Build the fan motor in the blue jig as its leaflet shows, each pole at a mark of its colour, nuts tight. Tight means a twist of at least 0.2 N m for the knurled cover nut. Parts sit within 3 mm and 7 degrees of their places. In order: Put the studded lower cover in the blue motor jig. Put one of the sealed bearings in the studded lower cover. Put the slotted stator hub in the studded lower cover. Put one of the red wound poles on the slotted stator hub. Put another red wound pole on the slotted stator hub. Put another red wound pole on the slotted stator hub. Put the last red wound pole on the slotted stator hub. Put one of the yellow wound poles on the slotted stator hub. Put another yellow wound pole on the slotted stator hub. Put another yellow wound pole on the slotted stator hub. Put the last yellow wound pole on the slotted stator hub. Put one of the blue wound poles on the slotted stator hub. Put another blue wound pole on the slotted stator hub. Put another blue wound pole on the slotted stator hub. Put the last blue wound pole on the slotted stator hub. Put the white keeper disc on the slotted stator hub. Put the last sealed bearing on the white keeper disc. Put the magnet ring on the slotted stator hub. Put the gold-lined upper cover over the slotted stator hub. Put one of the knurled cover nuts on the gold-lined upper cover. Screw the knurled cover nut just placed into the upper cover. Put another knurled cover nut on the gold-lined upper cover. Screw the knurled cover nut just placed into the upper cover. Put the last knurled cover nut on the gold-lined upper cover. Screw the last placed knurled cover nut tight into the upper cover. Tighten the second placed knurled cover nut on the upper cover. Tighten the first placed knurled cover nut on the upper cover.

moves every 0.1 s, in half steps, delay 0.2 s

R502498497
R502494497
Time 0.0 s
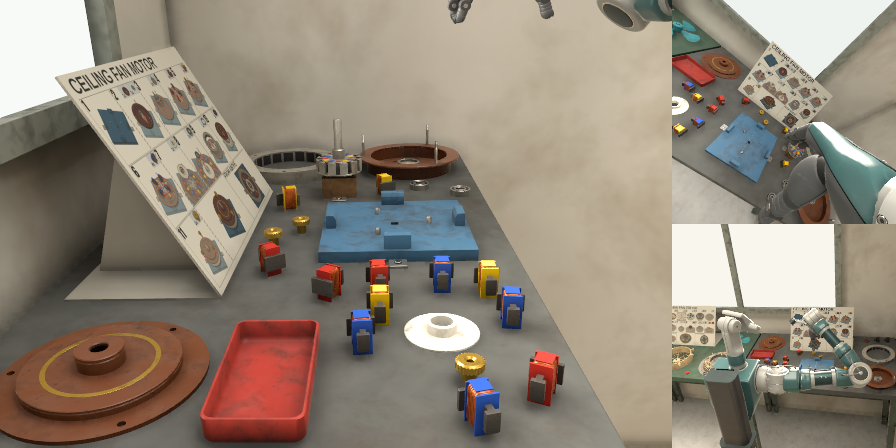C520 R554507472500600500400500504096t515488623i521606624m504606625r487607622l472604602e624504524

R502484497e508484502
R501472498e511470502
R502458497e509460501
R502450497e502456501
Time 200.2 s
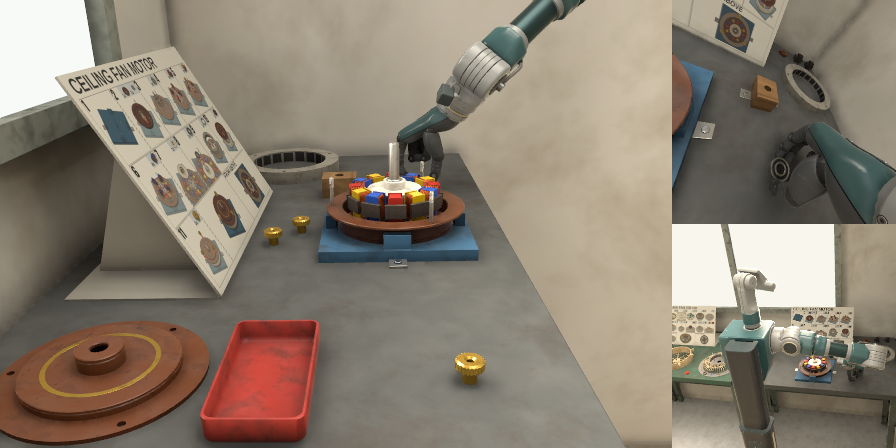C520 R532580521499600500416499555029t515524624i524567626m507568625r490540565l478539559e616486538

R487452451m499492498r500500497l501500497
R478438425i498492498l500500498
R474430409r500500497l500500498
R472426403
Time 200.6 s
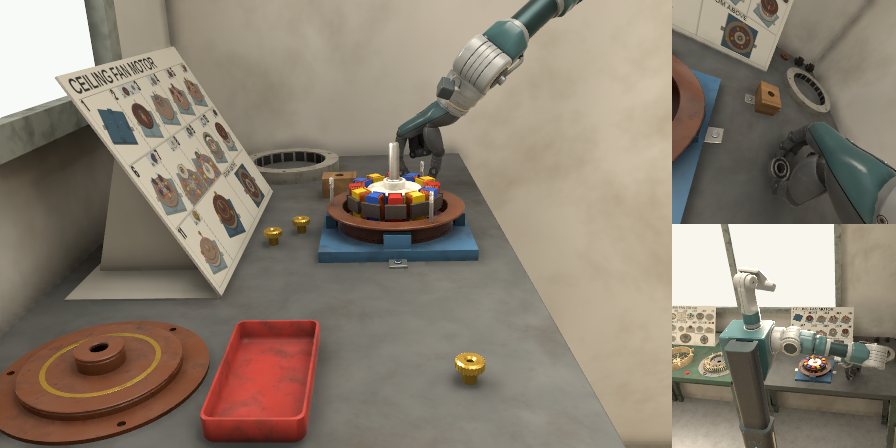C520 R530573514500600500416500555027t515525624i525566625m506568625r490540561l479539555e614487538

R472424401t502515497r500501497l500501498
R473426399e446558474
R473426399500502500500e432560466
R472426401r499501499l500501498
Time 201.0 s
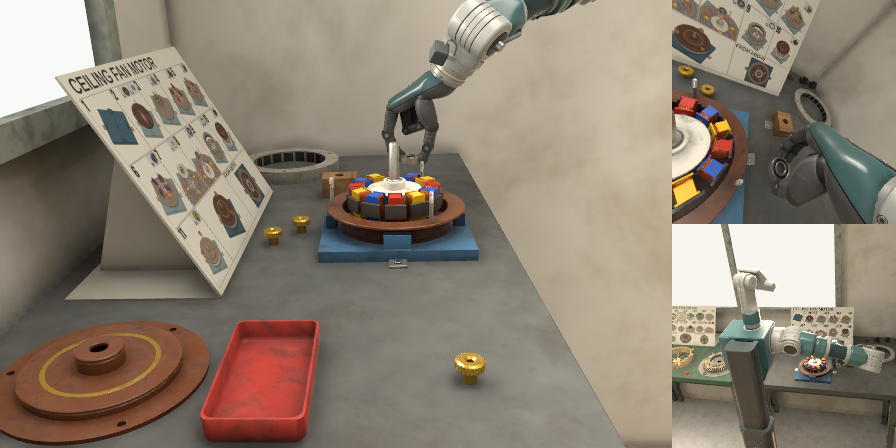C520 R524558494500600500416500555027t515525624i524566626m506567625r491540558l479540553e606498534

R473434406
R477446415e417530457
R483470430r500501499l500501499e427508467
R486494444e442498476
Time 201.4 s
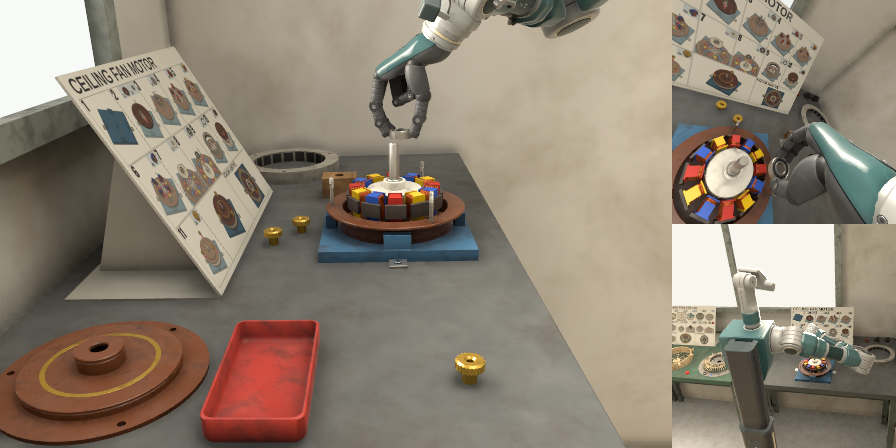C520 R519545477500600500417500556027t515524625i524566626m506567625r490541557l478541551e593507526

R493510464e468496488
R497510485e487490499
R502508497e499486506
R503504499e500486507
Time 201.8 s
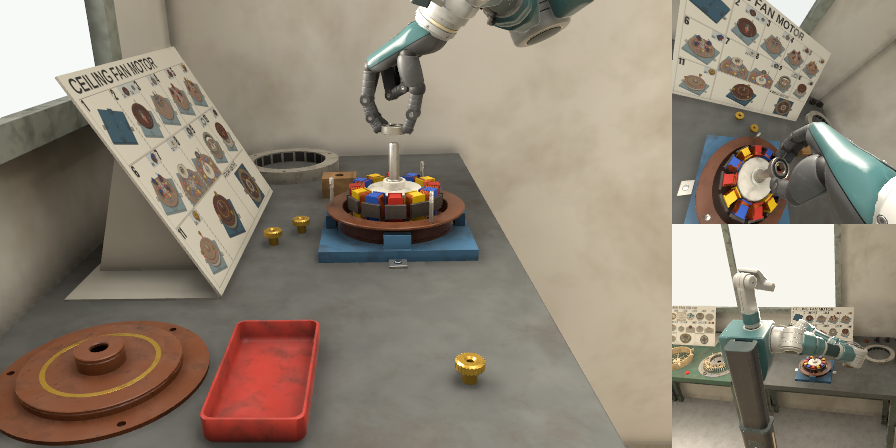C520 R516542465500600500417500556027t515524625i524566626m506567625r490542556l478542551e580509520

Re499490506
hold
hold
hold
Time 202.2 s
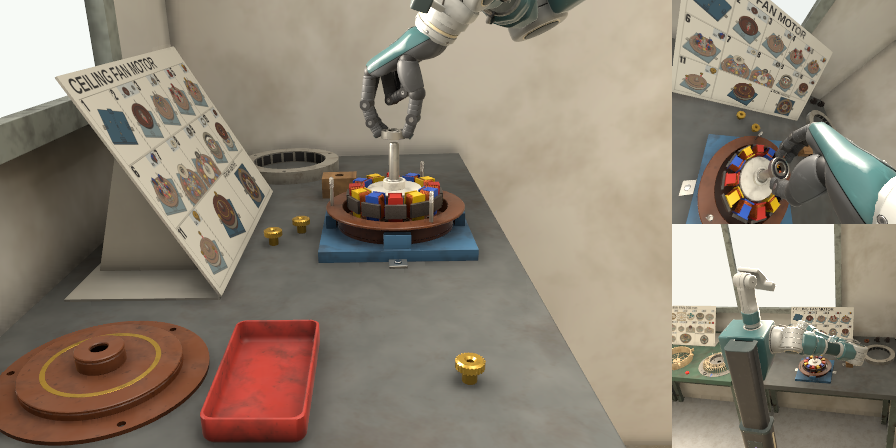C520 R516544465500600500417500556027t515524625i524566626m506567625r490542556l478542550e579506521

R503500499
R503502502501500498500
R503504502e500486507
R502508501e498482508
R501510498e499486506
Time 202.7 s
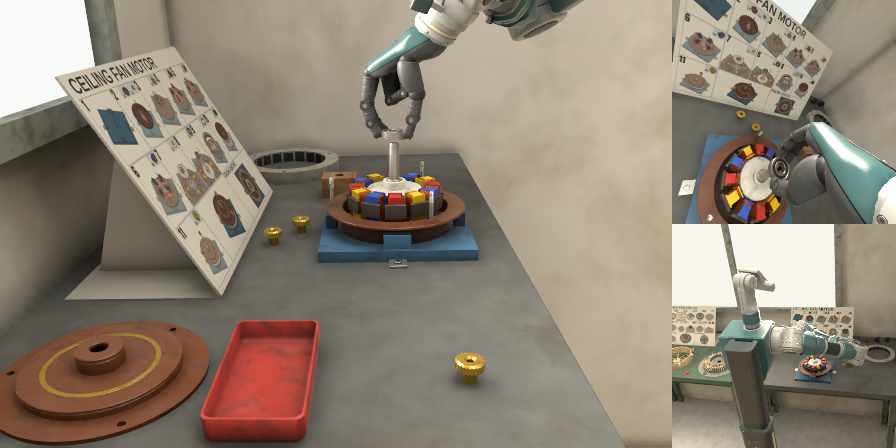C520 R516544465501600500417501556027t515524625i524566626m506567625r490542556l478542550e579506522

R502510497
R504508498
hold
hold
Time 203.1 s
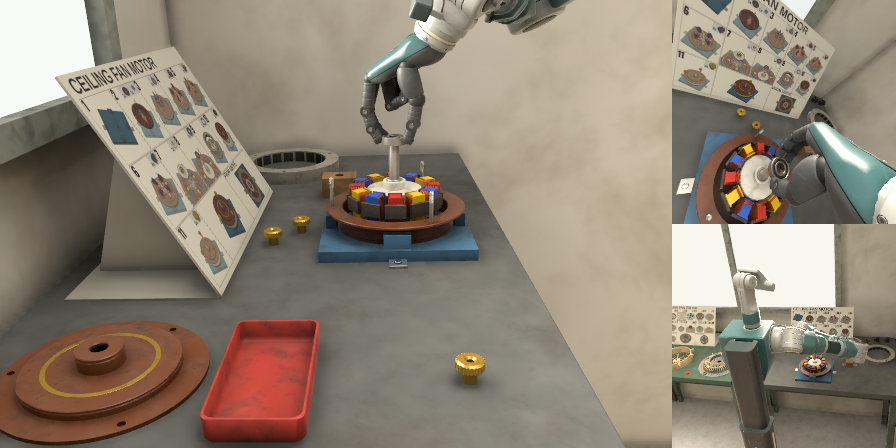C520 R516546465501600500417501556027t515524625i524566626m506567625r490542556l478542550e579504523

R501500498
hold
R501500498503500499500
R500500496512500495500e477492492
R500502493516500493500e466486487
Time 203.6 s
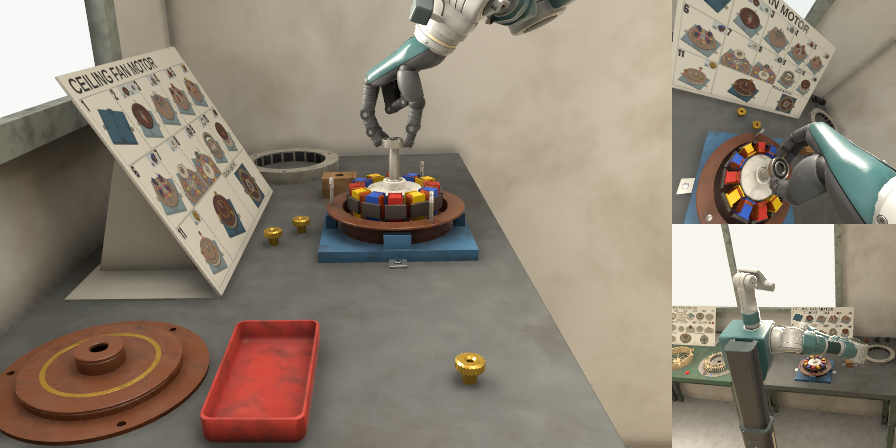C520 R516547465501600500417501556027t515524625i524566626m506567625r490542556l478542550e579504522

R499510495512500495500t500516496m501494498r500501500
R502520497e492490502
R504532498e497490505
R503536499
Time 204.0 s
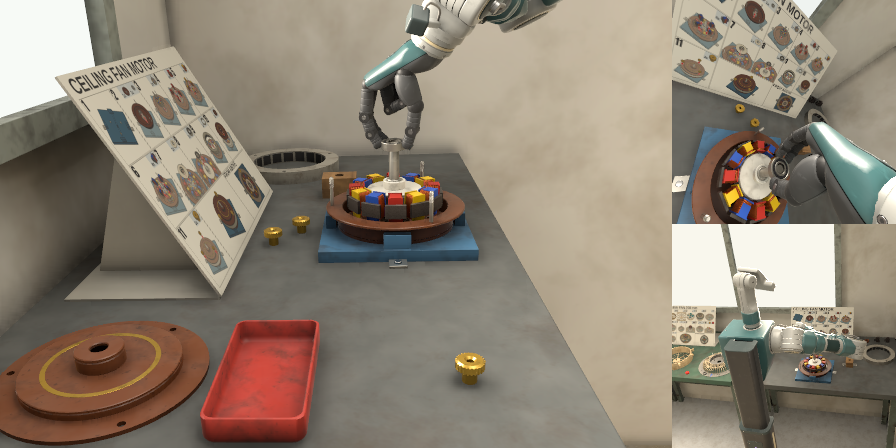C520 R516549465505600508417499556027t515524625i524566626m506567625r490543556l478542550e574502520

R503536499
R503530499
R501522498
R501514498
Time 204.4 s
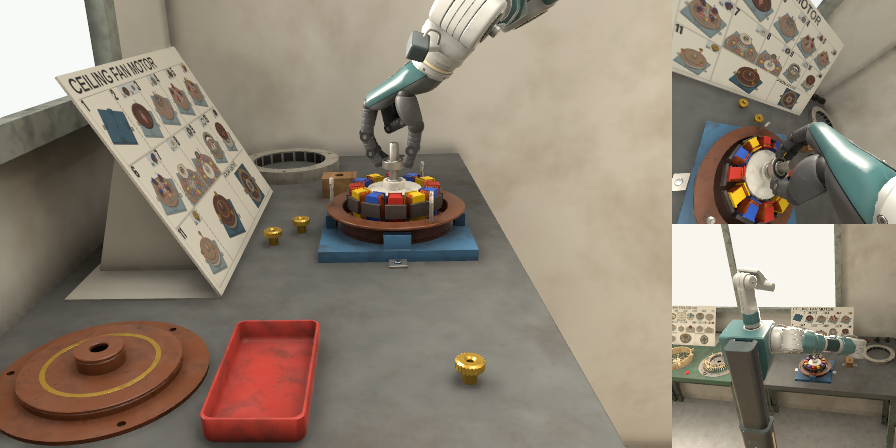C520 R516556465504600508417499556027t514525624i524566626m507568626r490543556l478542550e574503520

hold
hold
Rt502514497
Rt501506499i499497499m500497499
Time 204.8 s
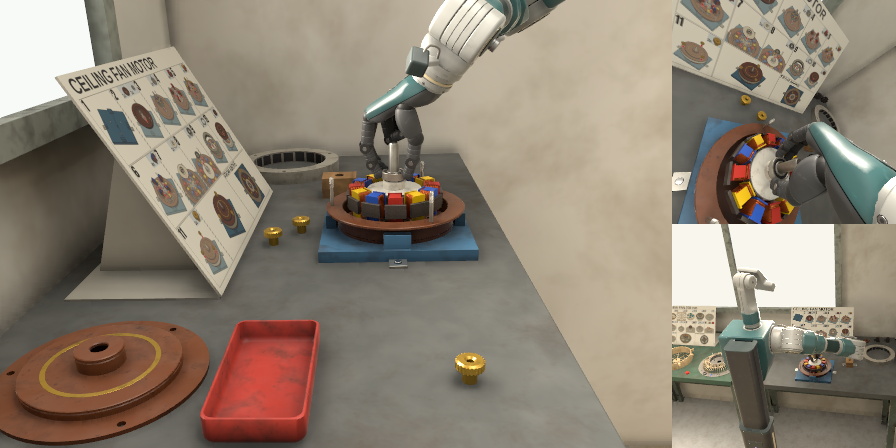C520 R516558465504600508417499556028t514524625i524566626m507567626r490543556l478542550e574504520

Rt500499500i500501500m500501500
hold
Rt500499500i500502500m500502500
R504496498t500498500i500502500m500502500
R504480498t500497500i500504500m500504500
R501458498t500493500i500509500m500508500r500499502l500498504
R501434498t501495500i500507500m500506500r500498506l500499503
R502420497r500499504l501498506e482454511
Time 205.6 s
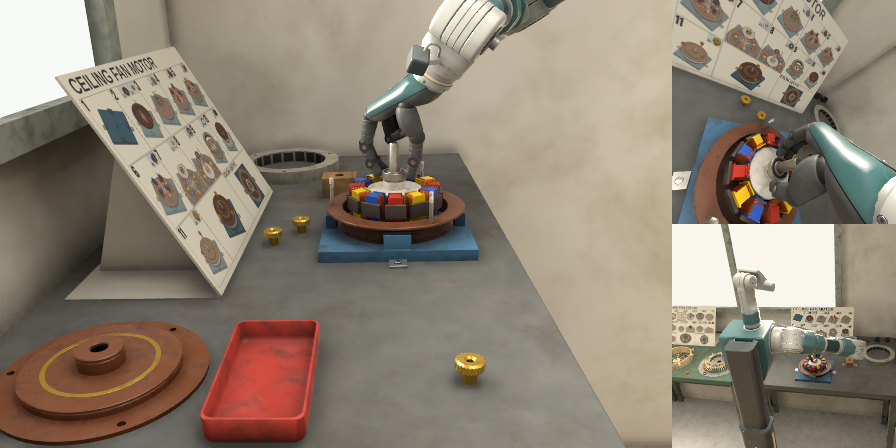C520 R516557465504600508417499556034t514521625i524570626m507571626r490543556l478542550e574503520

R502428497l500499502e482452511
R501446498r500498503l501498503e486460508
R501472498r500498504l501499503e494478506
Re498490503
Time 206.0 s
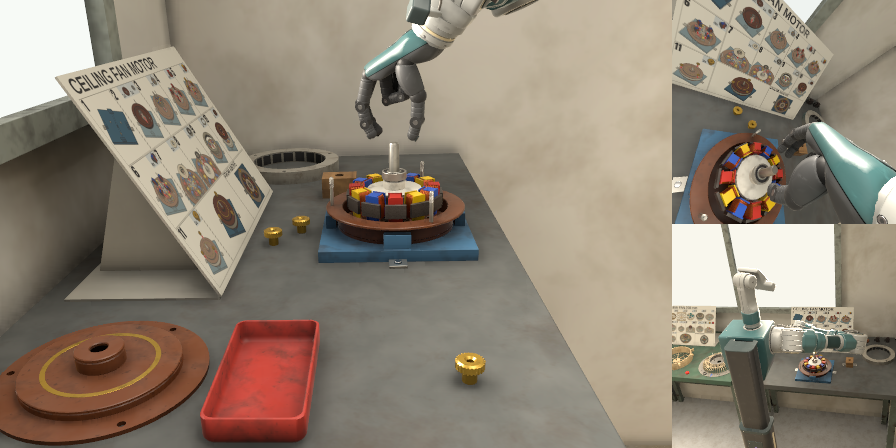C520 R516543465504600508417499556045t515516625i524576626m507577626r490541561l478540556e571496522

Rt500501500r500500502
R504500498r500501501l500500501
Rr500501501 B501499500
B507494500
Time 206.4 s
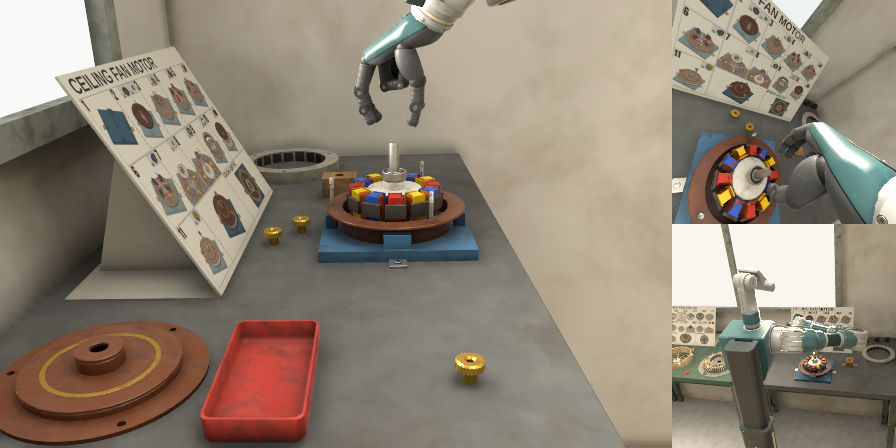C520 R516539465504600508417499556045t515516625i524576626m507577626r490540565l479539559e570493522

B517484500
B529473499
B538465499
B541462499
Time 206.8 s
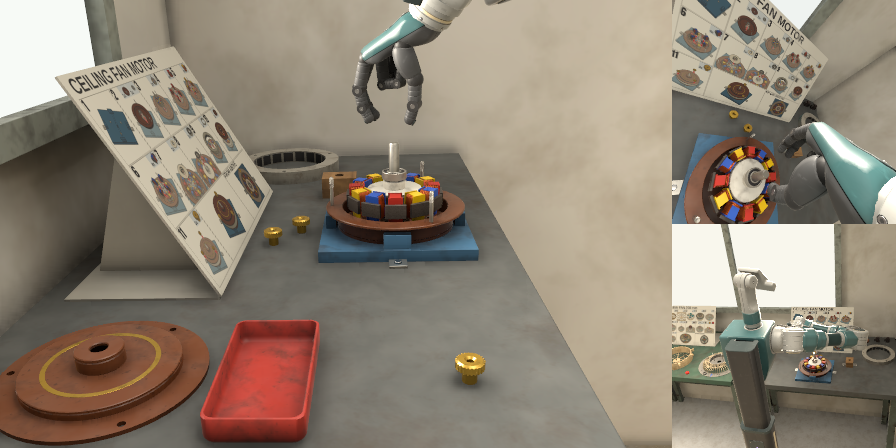C520 R513539469504600509417499556045t515517625i524576626m507577626r490540566l479539559e564493529

B538465500
B530473500
B518484500
hold
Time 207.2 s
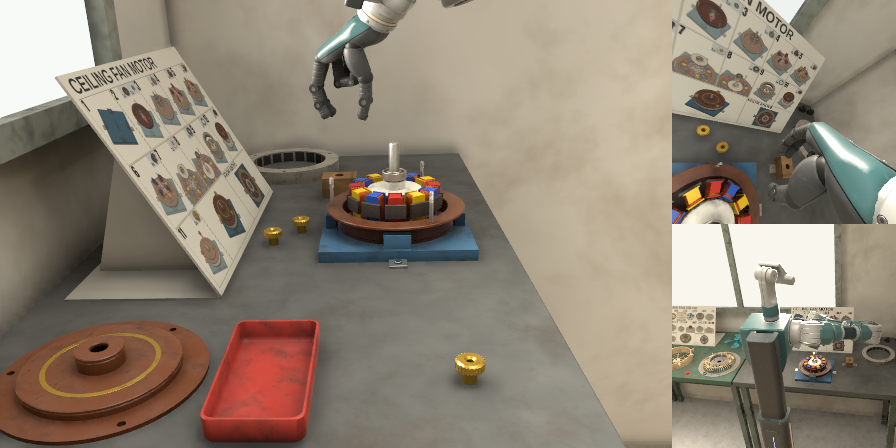C520 R497540485505600508417499556045t515517625i524577626m507577626r490540566l479539559e553493541

hold
hold
hold
R495504504
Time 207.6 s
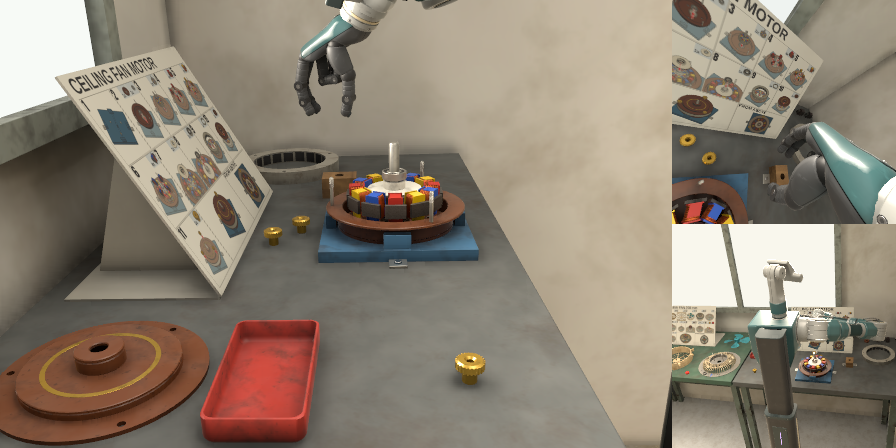C520 R494539488504600508417499556045t515517625i524577626m507577626r490540566l479539559e548493545

hold
hold
hold
hold
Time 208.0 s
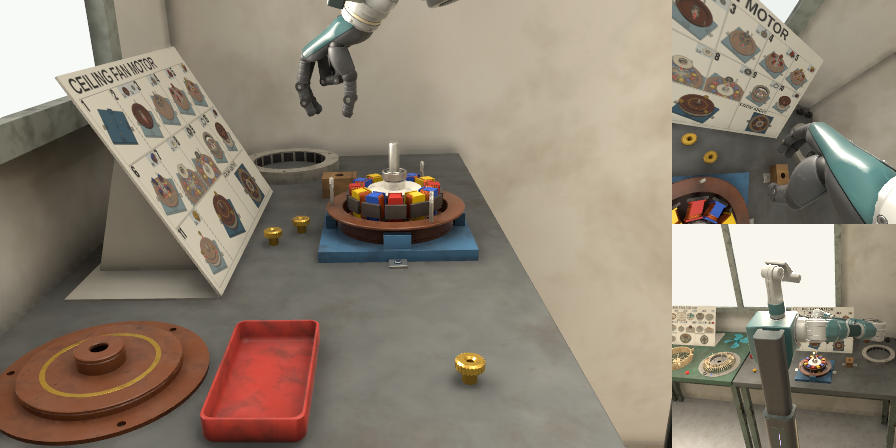C520 R494540488504600508417499556045t515517625i524577626m507577626r490540566l479539559e548493545

hold
R497488512500504500500t500502500i499498500m499498500
R494480531500510500500
R488492560497520501500
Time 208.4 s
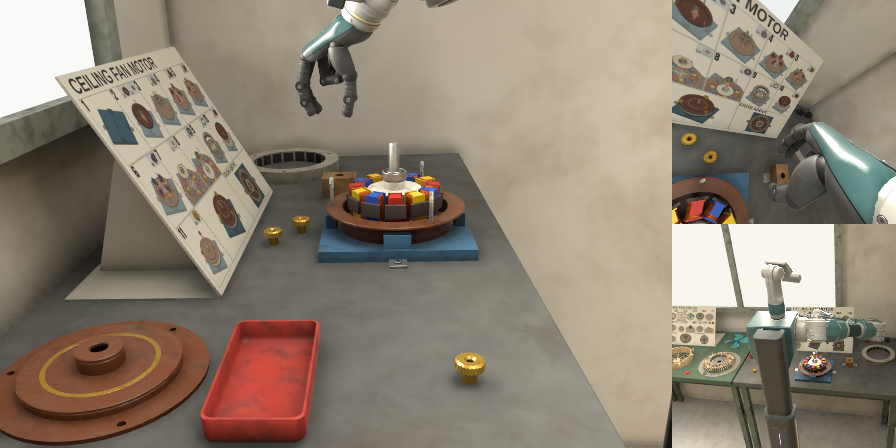C520 R494539489505600508418499557044t515517625i524576626m507576626r490540566l479539559e548492546

R482514587497528501500
R478534607497534501500
R474544617497538501500
R475548620498538503500
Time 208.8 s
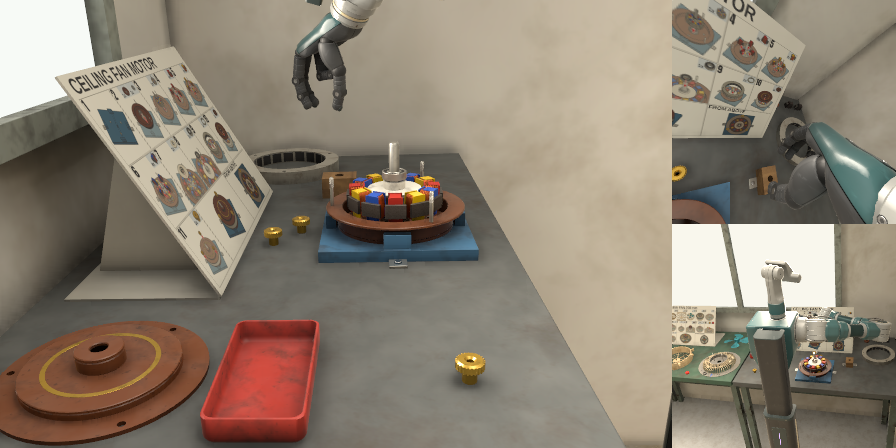C520 R491540503506600506427500569041t515519625i523575626m506575626r490540566l479539559e554490550

R475546620498538503500
R475546620498538503500
R475546620498540503500
R475546620498540503500
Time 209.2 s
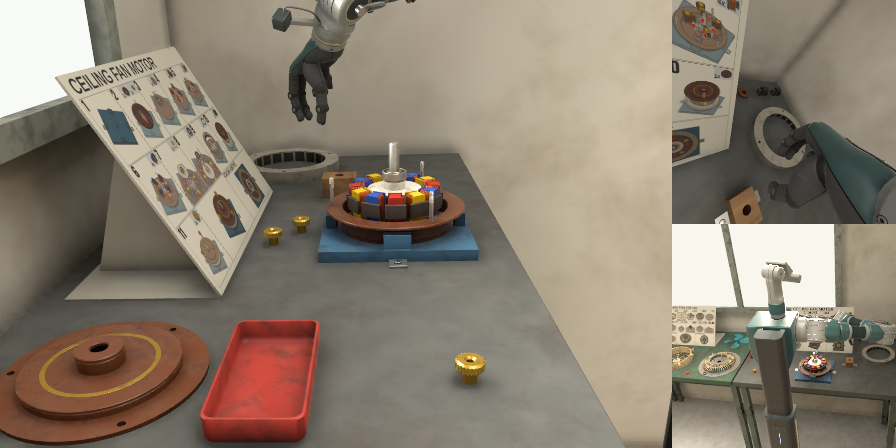C520 R484551531505600501452502588041t515519625i523575626m506575626r490540566l479539559e563489554

R475546620498538503500
R475546620500538504500
R475546620500538504500
R475544612500538504500
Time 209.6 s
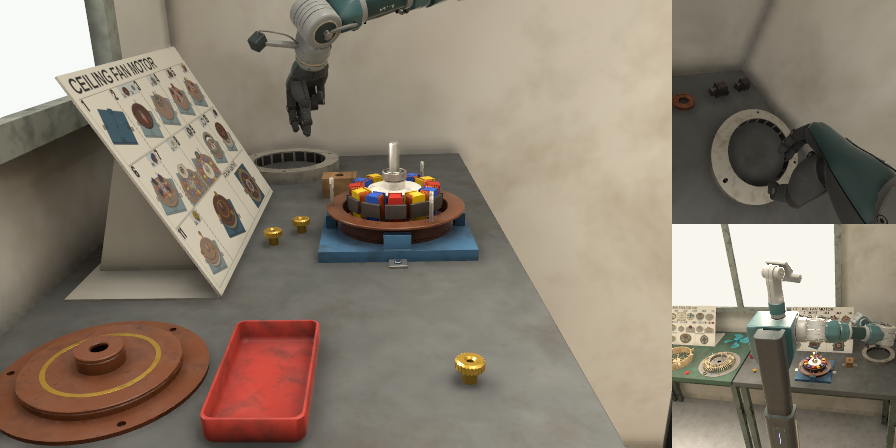C520 R479561557503600498478503598041t515519625i523575626m506575626r490540566l479539559e562491553

R475540603500534504500
R483528578501526503500
R490518550501516503500
R496506523502508501500
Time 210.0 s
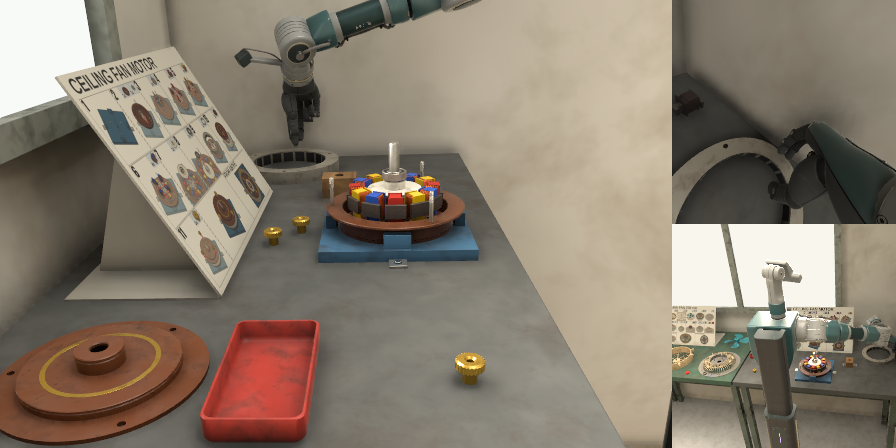C520 R474570579501600496502504600040t515519625i523575626m506573626r490540566l479539559e554495548

R502502517m501507500
R504502514500500500500m501510500
Rm502512501
R505504512t500504500i500497500m501502502
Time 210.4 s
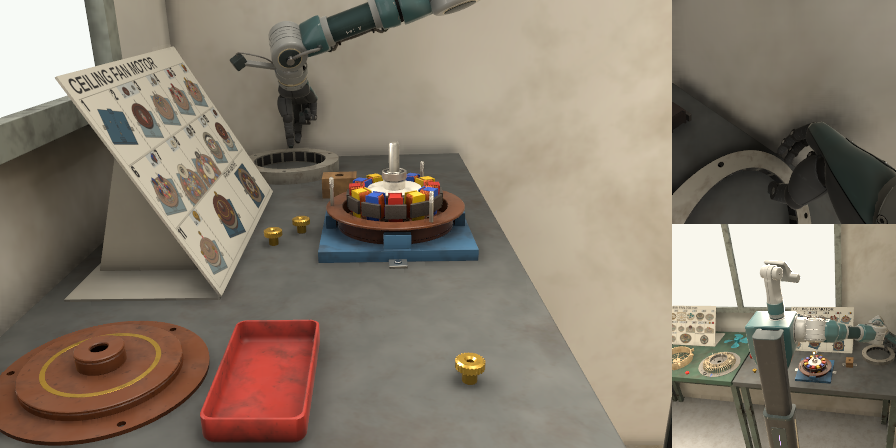C520 R472571580499600497506503600036t515519625i523575626m505566624r490540566l479539559e551496545

R505520512t500506500i500494500m501498502
R505538512t500506500m501497501
R505546507t500506500i500494500m500496501
R508542502t500506500i500494500m500499502
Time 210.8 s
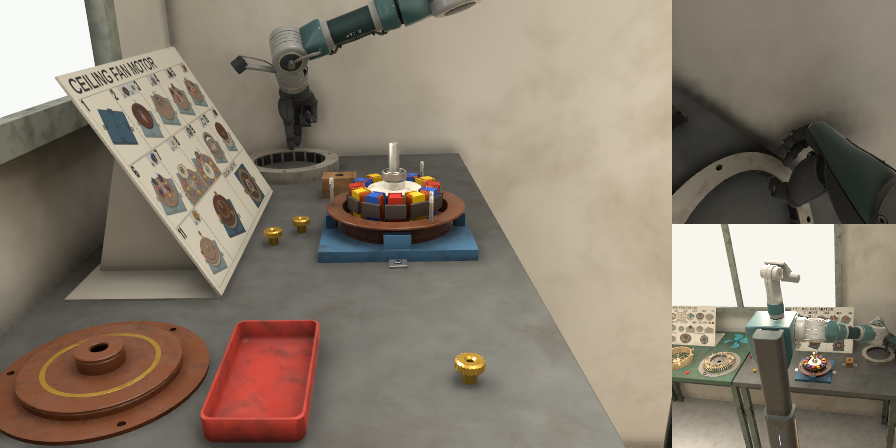C520 R472574582499600498507502600024t515524625i523570626m506556623r490540566l479539559e550498544

R508538498t500506500i500494500m501503505
Rt500502499i500494499m501507507
R507532492i500494500m501507508
Ri500495500
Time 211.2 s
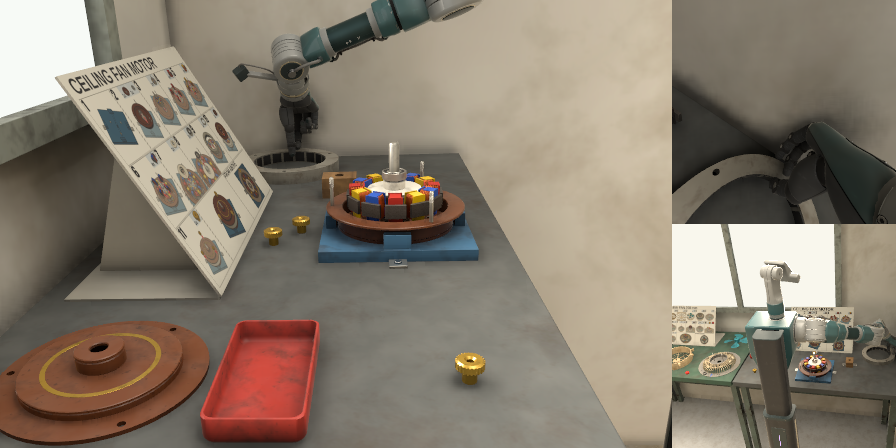C520 R473576583499600498507502600015t515524625i523563625m505545617r490540566l479539559e548499543

Ri500496500
Ri500501500m501508509
R506530490
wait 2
R506514490i500506500m501523509
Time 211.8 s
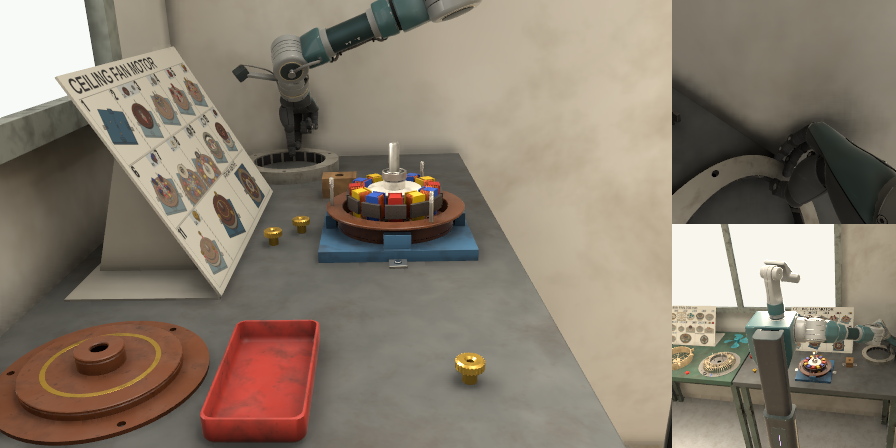C520 R473576583499600499507501600014t515523625i524561626m505543617r490540566l479539559e548499543

R506500490t500499499i500512499m501534509
R506490490t500494500i500515500m501544508
R506482497t500492500i500511500m500545507
R507480504m500546504
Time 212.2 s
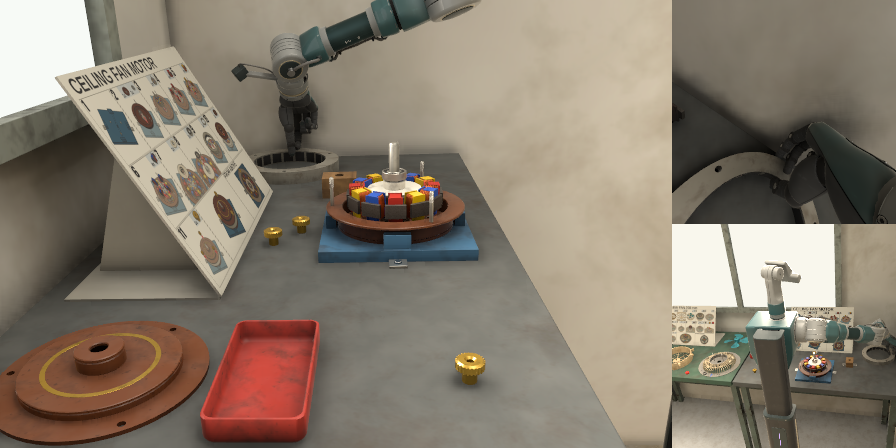C520 R472575581500600497506503600026t515523624i524571625m506556620r490540566l479539559e549498544

R508482514m500538502
Rm500532500
Rm501528499
hold
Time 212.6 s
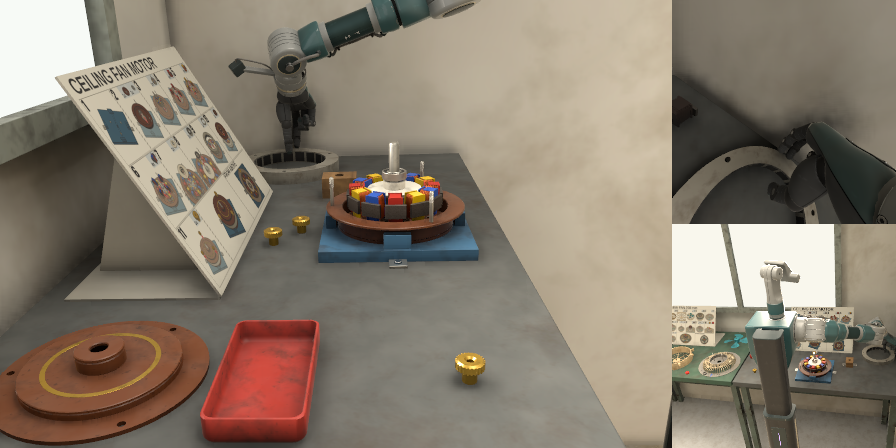C520 R472574578500600496506504600045t515517624i524577626m505576625r490540566l479539559e550498544

R511490525m502523497
Rm502521497
Rm502520496
R511490525m501519496
R509488512m501519496
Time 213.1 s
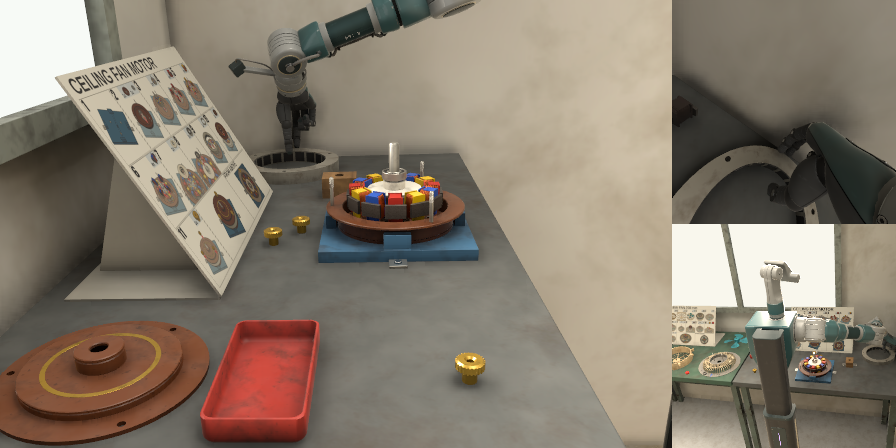C520 R472574578499600497506503600047t515517624i524577626m506581627r490540566l479539559e550498545

R508486498m501519497
R507482492
R508480491m500513498
R506484494m499508499
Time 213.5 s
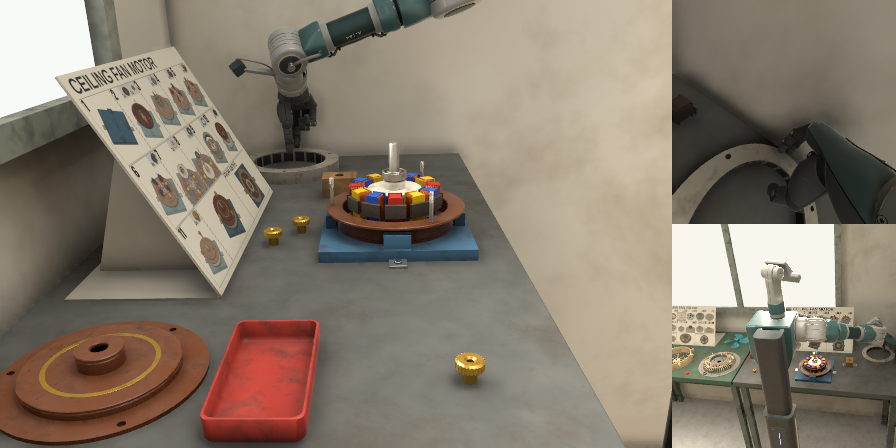C520 R472573577499600497506503600050t515517624i524577626m508586625r490540566l479539559e551497545

Rm499503499
R503492499m499499500
Rm499497500
Rm499495501
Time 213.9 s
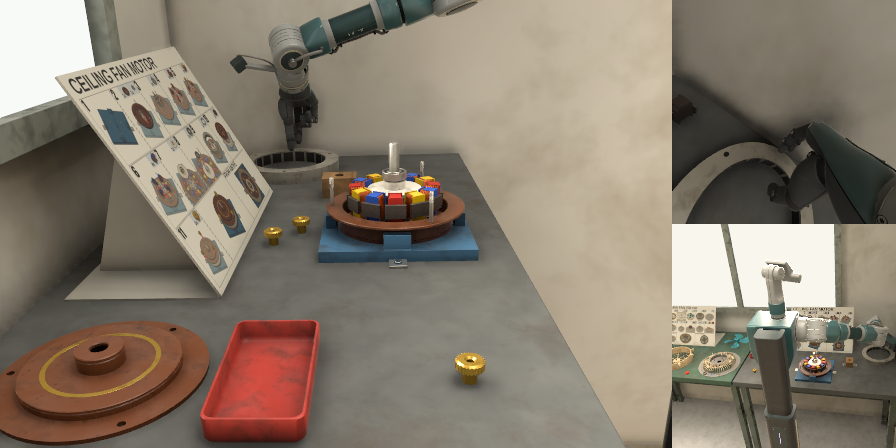C520 R473572576500600497506503600052t515517624i524577626m507590624r490540566l479539559e552497546

Rm499494501
Rm499494500
Rt500501500i500499500m500499500
R500494484m500495500
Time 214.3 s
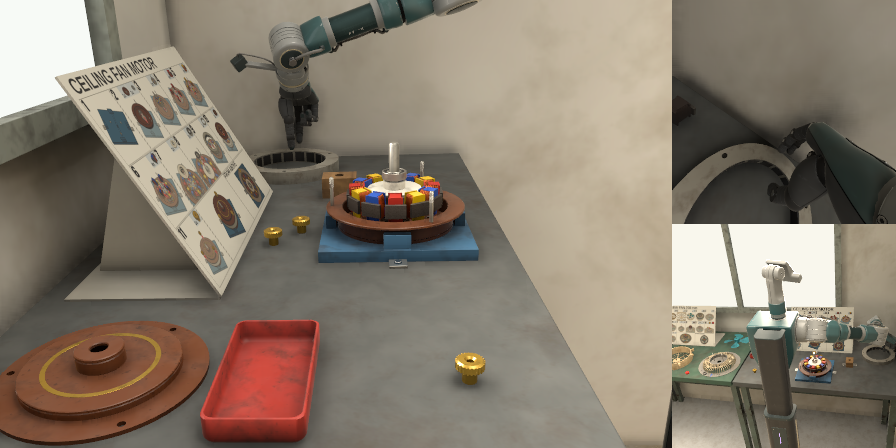C520 R473571577500600497506503600048t515517624i524577626m506583625r490540566l479539559e552496547

R499488474
R494480478500490500500m500495500
R488476489500478500500t500502500i500499500m500500499
R477484496500458500500t499500500i500500499m500498500
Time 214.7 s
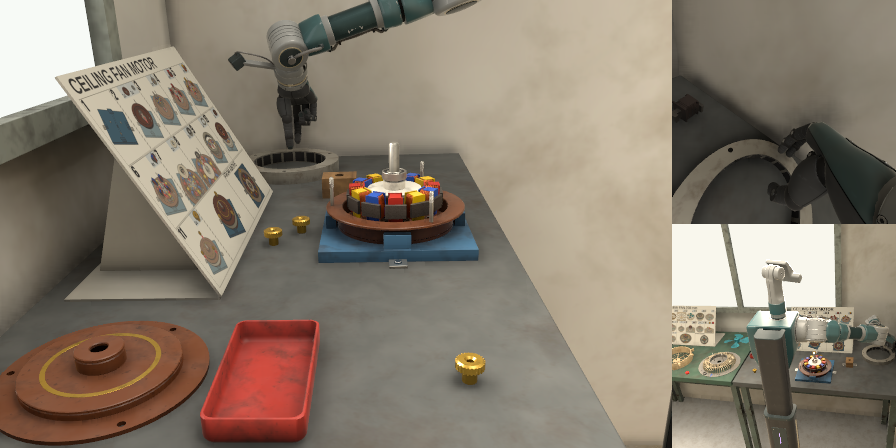C520 R472569573500600497504503600045t515517624i524576626m506578625r490540566l479539559e552496547

R465498496500442500500
R456508496500428500500t500499500i500501500
R452510495499420502500
R452510495499418502500
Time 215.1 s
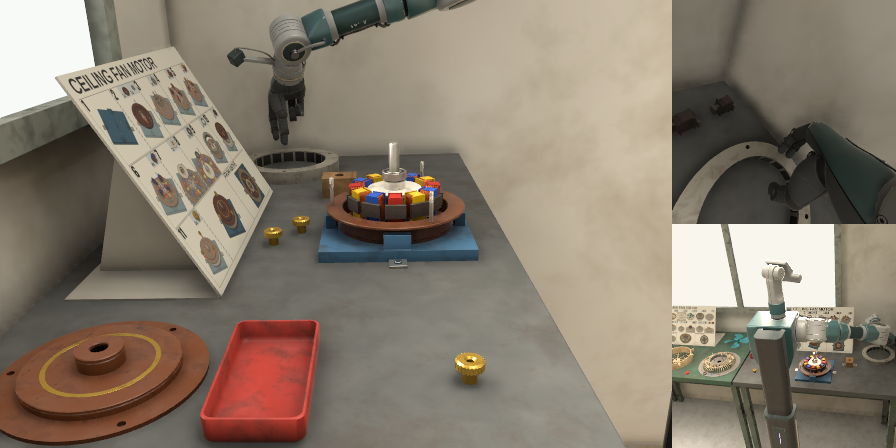C520 R465568573502600497465504594044t515518624i524576625m506576625r490540566l479539559e554494548

R454510496501422503500
R464508495501440503500
R476504498501460503500
R488500497501478503500
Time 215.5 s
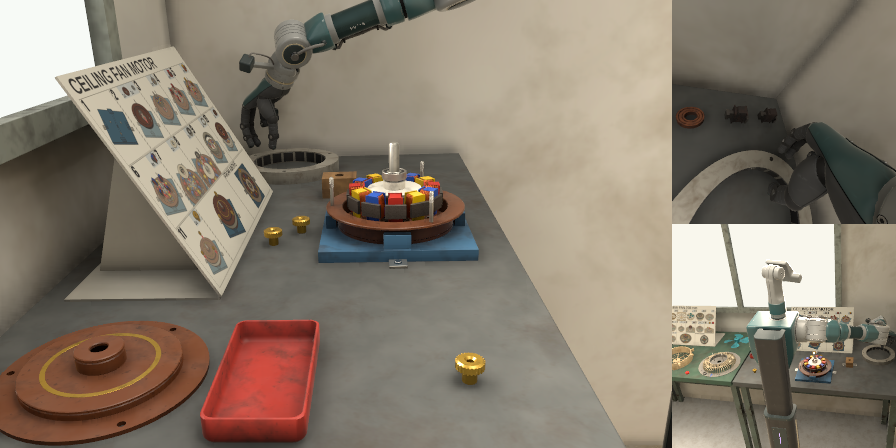C520 R456571573503600497425504566044t515517624i524577625m506576625r490540566l479539559e553494548

R498498496
hold
hold
hold
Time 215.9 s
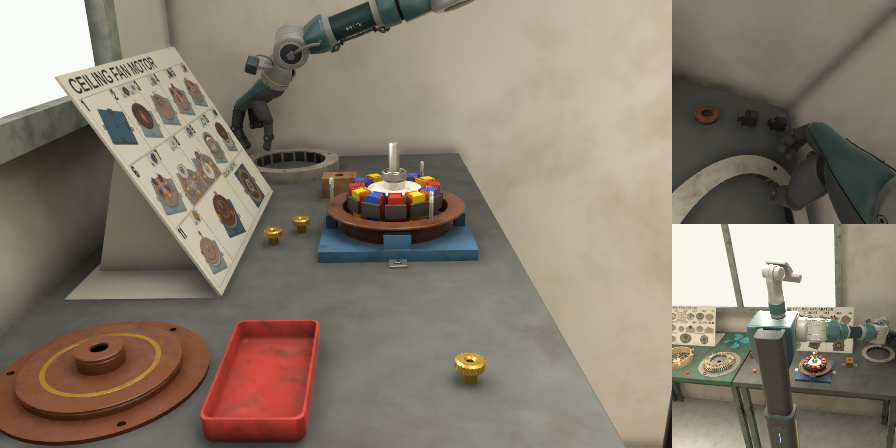C520 R453571572502600498417503555044t515517624i524577625m506576625r490540566l479539559e551495546

hold
hold
R505498496
hold
R505498496
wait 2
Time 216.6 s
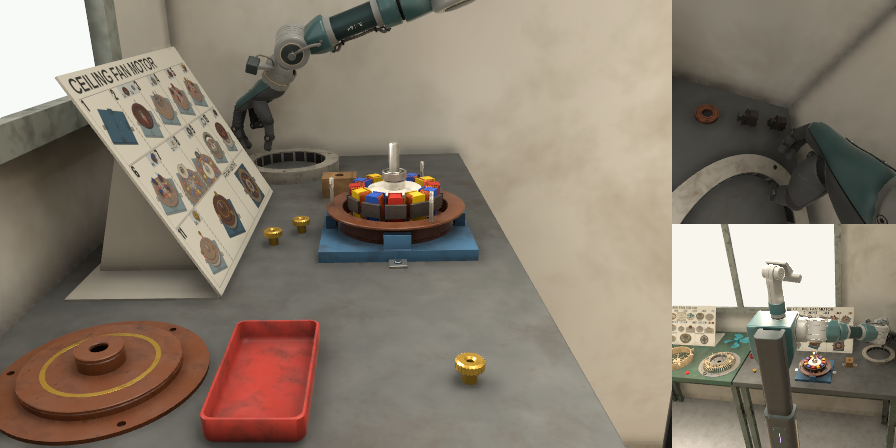C520 R454571572502600498417503555044t515517624i524577625m506576625r490540566l479539559e552495547

R502516497t500505500i500495500m500495500
R502536497501500498500
R502544497i500495500m500495500
R501536498t500504500i500495500m500495500
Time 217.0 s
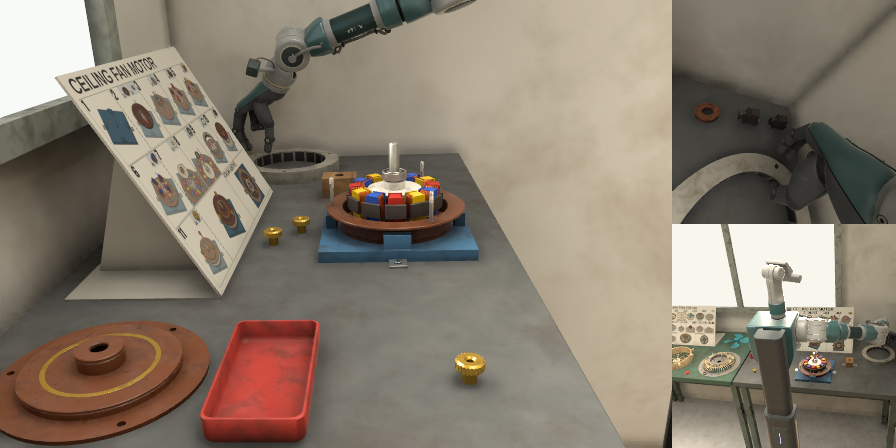C520 R454575572503600498417504555037t515521624i524573625m506572625r490540566l479539559e550497545

R503520499t500504500i500495500m500495500
Ri500495500m500495500
Rt500504500i500495500m500495500
Rt500504500i500494500m500495500
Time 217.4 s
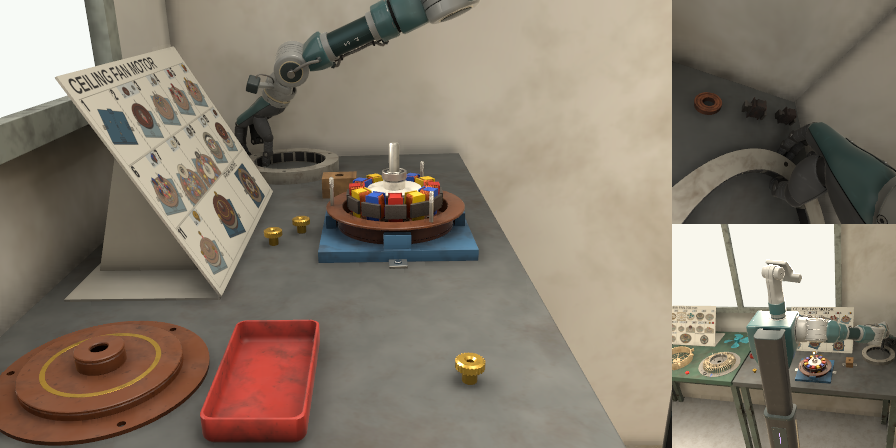C520 R453580573503600498417503555028t515525624i524569626m506567625r490540566l479539559e548499543

Rt500504500i500494500m500495500
Rt500499500i500494500m501500500
Ri500493500
Rt500508498i499495498m500495498
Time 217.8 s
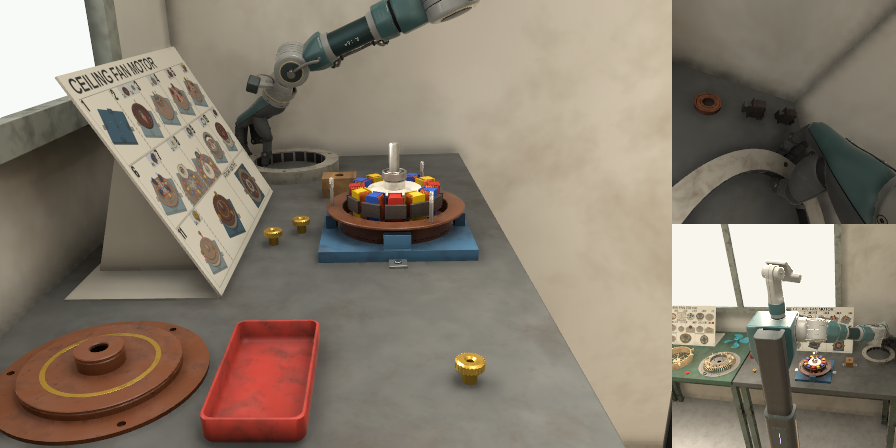C520 R453580573503600498417503555023t515526625i524564626m506564626r490540566l479539559e548499543

Rt502526492i498488495m499487495r500500498l500501498
Rt504539484i497480492m499481491r500500497l501500497
Rt505542480i496478491m499479490l501500497
Ri496478491m498479489r500500497l501501497
R506500494r500500497l501500498
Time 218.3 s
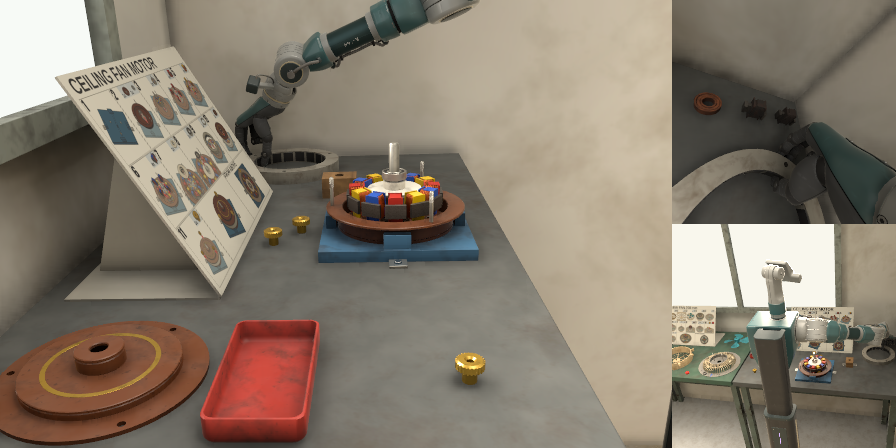C520 R453580573503600498417503555019t515528624i525562625m508562625r490540563l479539557e548499543

R507492495l500500498
R506480497499500497500r500500497l500500498
R506470497
R506462494498500499500
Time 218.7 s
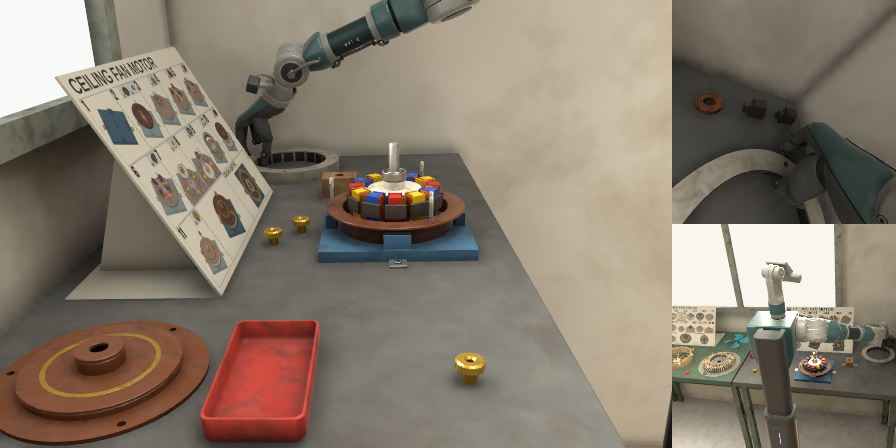C520 R454580572503600498417504555019t515529624i523562625m509562625r491540560l479539554e549498544

R506458494497500498500t506542479i497479491r499501498l500501498
R506458494498500496500
R506462494498500496500
R506466494496500495500i498481492r500501499l500501499
